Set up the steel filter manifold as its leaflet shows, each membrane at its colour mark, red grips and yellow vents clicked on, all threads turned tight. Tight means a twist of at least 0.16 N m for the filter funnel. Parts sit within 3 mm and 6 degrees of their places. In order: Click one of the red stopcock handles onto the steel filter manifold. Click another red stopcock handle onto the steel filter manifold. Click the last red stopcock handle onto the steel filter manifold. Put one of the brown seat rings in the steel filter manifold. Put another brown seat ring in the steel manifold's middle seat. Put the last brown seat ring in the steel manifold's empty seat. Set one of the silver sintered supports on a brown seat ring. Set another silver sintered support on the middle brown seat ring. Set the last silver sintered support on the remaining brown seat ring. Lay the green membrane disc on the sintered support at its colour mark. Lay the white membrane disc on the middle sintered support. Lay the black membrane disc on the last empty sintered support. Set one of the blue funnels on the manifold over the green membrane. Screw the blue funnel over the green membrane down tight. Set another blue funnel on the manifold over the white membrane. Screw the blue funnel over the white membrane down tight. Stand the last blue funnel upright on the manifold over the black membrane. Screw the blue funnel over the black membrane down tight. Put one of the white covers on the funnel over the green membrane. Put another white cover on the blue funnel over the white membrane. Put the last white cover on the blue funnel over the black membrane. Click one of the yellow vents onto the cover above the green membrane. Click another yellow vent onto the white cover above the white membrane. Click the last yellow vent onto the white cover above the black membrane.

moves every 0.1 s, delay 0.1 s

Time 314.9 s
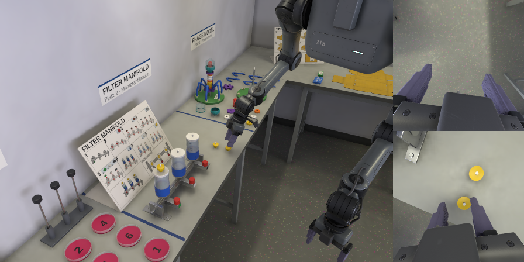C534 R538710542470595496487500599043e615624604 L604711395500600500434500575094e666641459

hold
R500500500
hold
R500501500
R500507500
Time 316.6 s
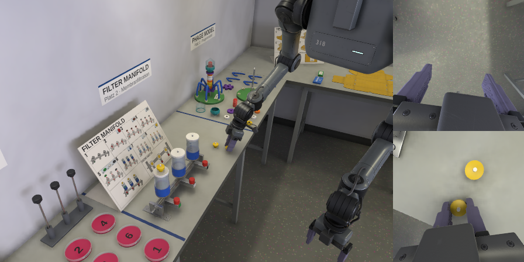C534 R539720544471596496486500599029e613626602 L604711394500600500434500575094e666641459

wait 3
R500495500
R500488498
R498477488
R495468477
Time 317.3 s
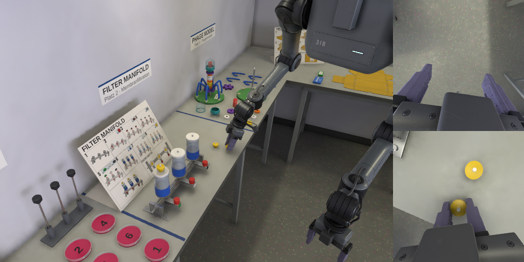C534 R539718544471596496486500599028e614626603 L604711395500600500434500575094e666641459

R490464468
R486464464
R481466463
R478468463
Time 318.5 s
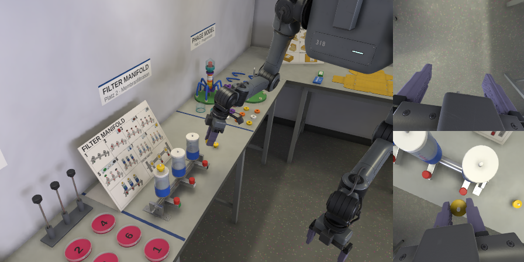C534 R511678499471596496486500599028e581639572 L604711394500600500434500575094e667641459

R459483472
R457485475
R461489481
R467493488
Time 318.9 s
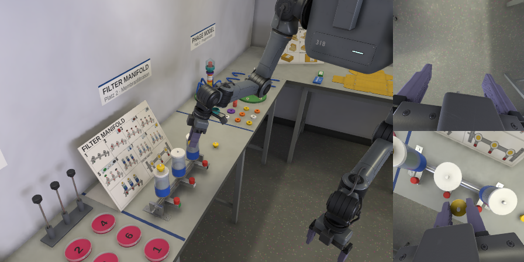C534 R495671487471596496486500599028e567637554 L604711394500600500434500575094e667641459

R476497494
R485499497
R494500499
hold
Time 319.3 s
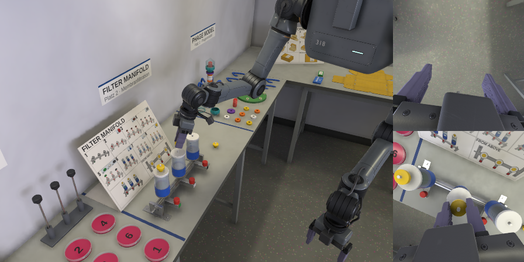C534 R481668482471596496486500599028e561634547 L604711394500600500434500575094e667641459

R500500500
hold
R500501500
R500504500
R500508500
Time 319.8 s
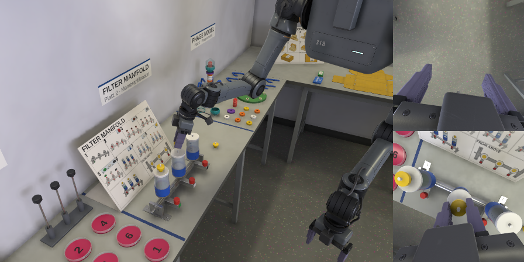C534 R481669482471596496486500599028e560634546 L604711394500600500434500575094e666641459

R500510500
R500510501
R500508500
R500505500
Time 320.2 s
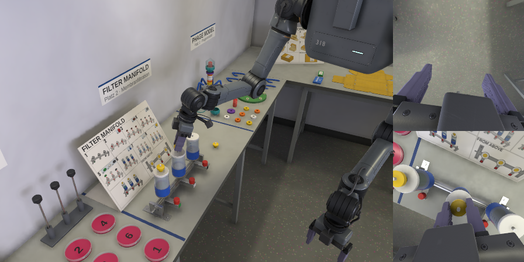C534 R481672482471596496486500599028e561634547 L604711394500600500434500575094e666641459

hold
hold
hold
R500505500
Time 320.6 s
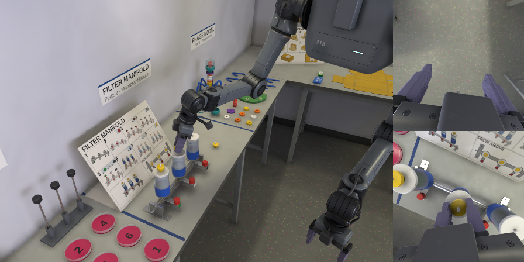C534 R481674482471596496486500599028e561634547 L604711395500600500434500575094e666641459

R500510500
R501512500
R501516501
R501518501
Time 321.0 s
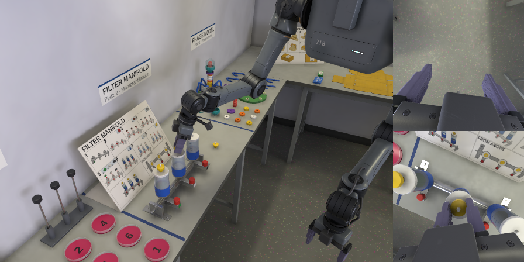C534 R481675482470595496486500599028e561634547 L604711395500600500434500575094e666641459

R501519501
R502519501501500499500
R502518501
hold
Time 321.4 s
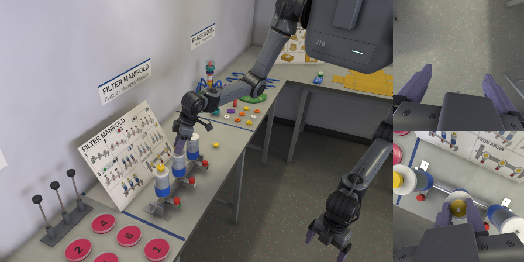C534 R481675482470595496487500599028e561634548 L604711395500600500434500575094e666641459

hold
R502512501
R502506501
R502501500
R502496500
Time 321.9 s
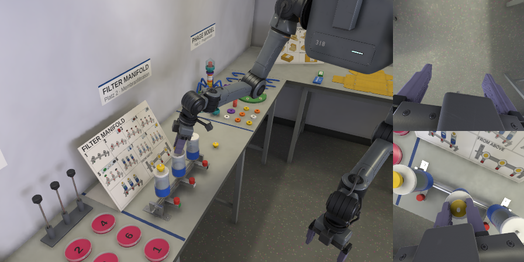C534 R481675482470595496486500599028e561635548 L604711394500600500434500575094e666641459

R501496500
hold
hold
R500502500
R500504500500500500515
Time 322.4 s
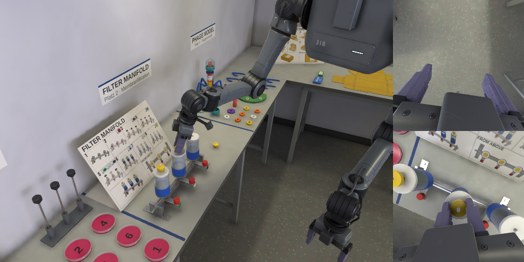C534 R481674482471596496486500599028e561634547 L604711394500600500434500575094e667641459

R500503500
hold
hold
hold
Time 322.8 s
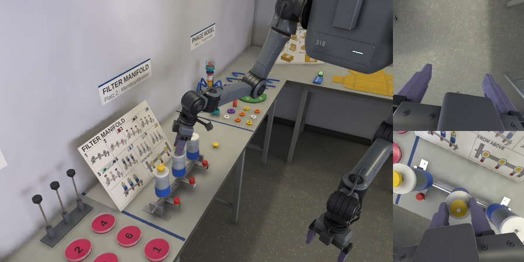C534 R481675482471596496486500599043e561634547 L604711394500600500434500575094e667641459

R500496500
R502490501
R510480504500501500500
R521475509500502500500
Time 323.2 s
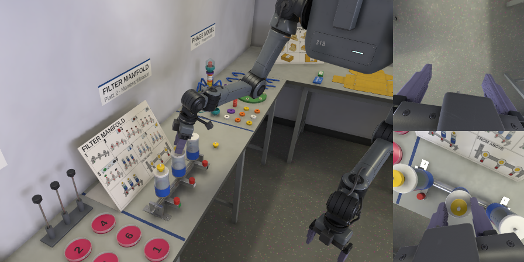C534 R481673482471596496486500599043e561634547 L604711394500600500434500575094e666641459

R532484519500503500500
R538499528500504500500
R538512534500504499500
R535519535500504499500
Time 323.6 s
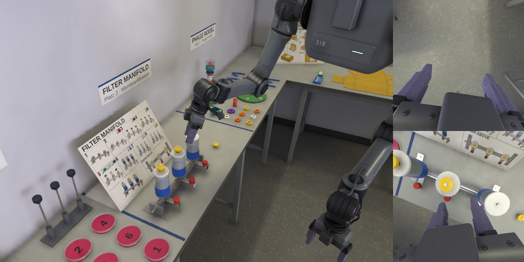C534 R494666490470595497491500600043e568638558 L604711394500600500434500575094e666641459

R531524535500505500500
R528527536501506500500
R525528538501506500500
R524529537500505500500
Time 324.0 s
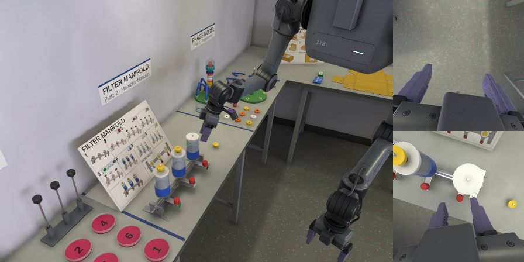C534 R508676506471596500498500600043e581639575 L604711394500600500434500575094e666641459

R522531537500505500500
R520532538500505500500
R517531539500505500500
R516532539500505500500
